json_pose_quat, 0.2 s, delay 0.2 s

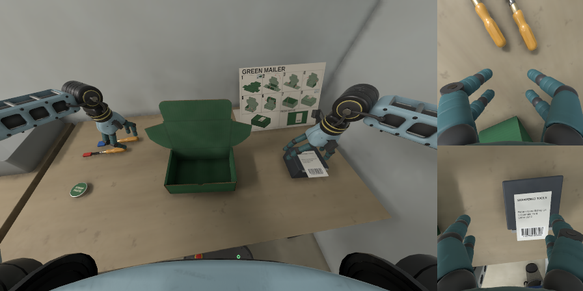R 425 -311 142, 7 0 -100, 0 -100 0, 112, tips 19 -66 131, 19 66 131, -19 66 131, -19 -66 131. L 523 384 107, 12 0 -99, 92 -39 11, 50, tips 19 33 131, 19 -33 131, -19 -33 131, -19 33 131. Base. Head 0 52. Camera 128 0 565, 61 0 -79, 0 -100 0
{"right": {"position": [0.425, -0.311, 0.142], "rotation": [0.001, -0.999, 0.000, -0.035], "gripper": 0.112, "thumb": [0.019, -0.066, 0.131], "index": [0.019, 0.066, 0.131], "middle": [-0.019, 0.066, 0.131], "ring": [-0.019, -0.066, 0.131]}, "left": {"position": [0.523, 0.384, 0.107], "rotation": [0.034, 0.832, 0.552, 0.048], "gripper": 0.050, "thumb": [0.019, 0.033, 0.131], "index": [0.019, -0.033, 0.131], "middle": [-0.019, -0.033, 0.131], "ring": [-0.019, 0.033, 0.131]}, "base": [0.000, 0.000, 0.000], "head": [-0.002, 0.907]}

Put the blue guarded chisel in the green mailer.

{"right": {"rotation": [0.002, -0.999, 0.000, -0.035], "ring": [-0.019, -0.066, 0.130]}, "left": {"position": [0.589, 0.447, 0.092], "rotation": [0.044, 0.653, 0.754, 0.055], "gripper": 0.049, "index": [0.019, -0.032, 0.131]}}
